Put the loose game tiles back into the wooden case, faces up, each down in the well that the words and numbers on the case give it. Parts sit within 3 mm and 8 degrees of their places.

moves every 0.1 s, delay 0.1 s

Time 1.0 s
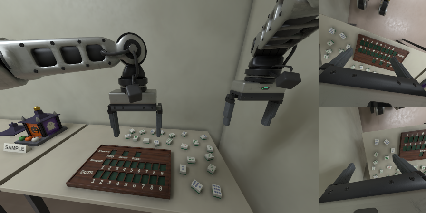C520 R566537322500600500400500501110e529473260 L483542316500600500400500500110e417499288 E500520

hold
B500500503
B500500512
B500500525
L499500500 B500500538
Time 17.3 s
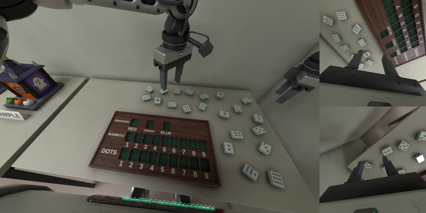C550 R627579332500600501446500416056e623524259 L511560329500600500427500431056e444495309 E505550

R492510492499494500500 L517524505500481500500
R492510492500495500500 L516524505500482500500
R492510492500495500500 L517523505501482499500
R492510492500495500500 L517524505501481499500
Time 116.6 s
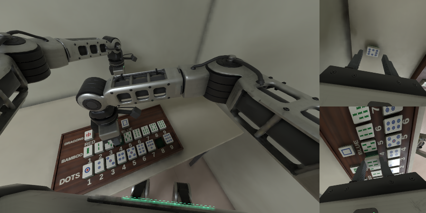C550 R458593295491600497537500407039e535532301 L449596375500600500525500403056e420525311 E505550

R500507501 L500507500
R500514501500500499500 L500514500
R500516501 L500516500
R500513500 L499512500
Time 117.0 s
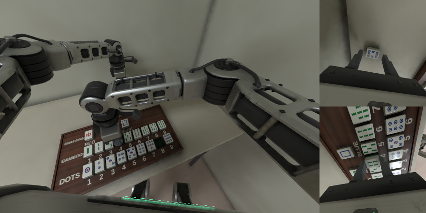C550 R458597295492600497537500407039e534535301 L449601375500600500525500403056e421528311 E505550

R500509499 L499508500
R500506499 L500506500
hold
R500501500
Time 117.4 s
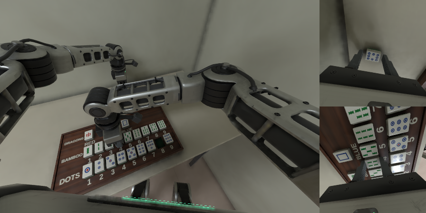C550 R458600295492600497537500407039e534536301 L448603375500600500525500403056e422529311 E505550

R500501500500500500517 L500500500500500500474
hold
hold
hold
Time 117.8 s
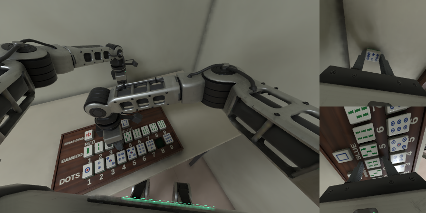C550 R458600295492600497537500407056e534536301 L449603376500600500525500403039e422529311 E505550

R500499500 L500498500
R500492500 L500488500
R501483500 L500477499500499500500
R506480501 L502472496
R513482501500500499500 L505474492500499500500
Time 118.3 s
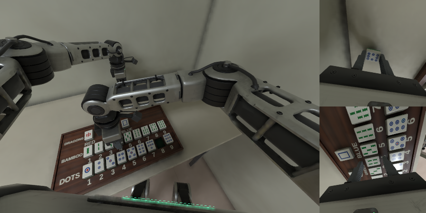C550 R458597295492600497537500407056e534535301 L449598375500600500526500403039e420526311 E505550

R524486502 L510481484500499500500e488482495
R535490502501500499500 L514487476500498500500
R546494503e542493506 L518492470
R551497503500500499500e550492504 L521496467499499499500
